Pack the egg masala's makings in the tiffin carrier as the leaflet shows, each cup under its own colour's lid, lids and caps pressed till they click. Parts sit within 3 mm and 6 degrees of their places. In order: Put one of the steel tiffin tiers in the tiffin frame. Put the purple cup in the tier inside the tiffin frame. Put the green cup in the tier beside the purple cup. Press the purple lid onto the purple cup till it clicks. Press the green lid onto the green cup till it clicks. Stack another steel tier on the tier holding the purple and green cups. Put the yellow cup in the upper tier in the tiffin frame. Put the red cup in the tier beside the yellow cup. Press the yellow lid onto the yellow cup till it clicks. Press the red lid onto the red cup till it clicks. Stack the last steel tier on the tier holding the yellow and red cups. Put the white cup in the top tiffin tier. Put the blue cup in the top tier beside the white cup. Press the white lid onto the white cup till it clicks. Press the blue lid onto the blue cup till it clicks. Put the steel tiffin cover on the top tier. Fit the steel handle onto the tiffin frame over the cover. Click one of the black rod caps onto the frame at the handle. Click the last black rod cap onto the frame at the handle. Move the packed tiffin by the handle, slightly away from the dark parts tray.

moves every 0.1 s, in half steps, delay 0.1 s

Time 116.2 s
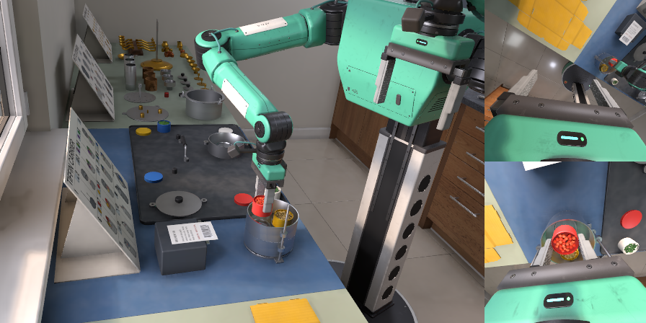C527 R531653491500600500470500595052e490575570 L575557415500600500441500581110e663530402

hold
R500498504
R498498505
hold
R500498504
hold
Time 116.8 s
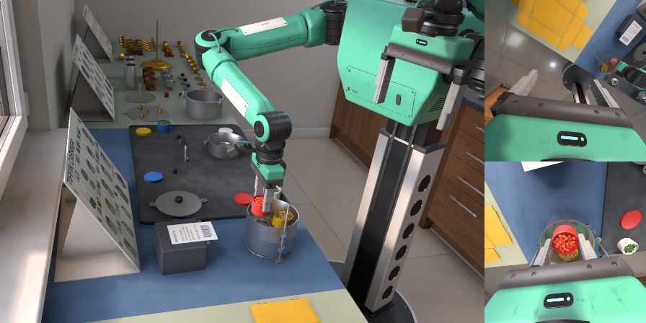C527 R531653491500600500470500595052e489575571 L575557415500600500441500581110e663530402

hold
R501520502
R501542502
R503550501e510524492
R501546502e508522494
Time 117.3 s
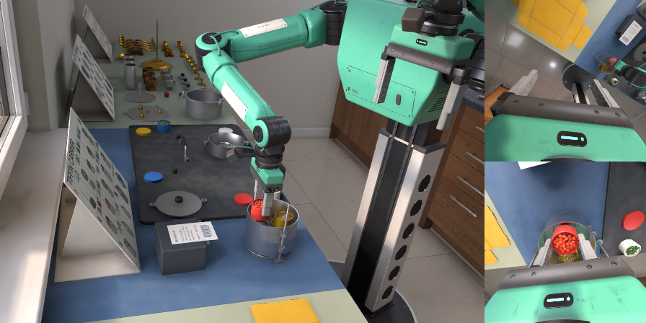C527 R531658491500600500470500595052e490577570 L575557415500600500441500581110e663530402

R502536504e507516495
R500524504e506514498
R501510502
hold
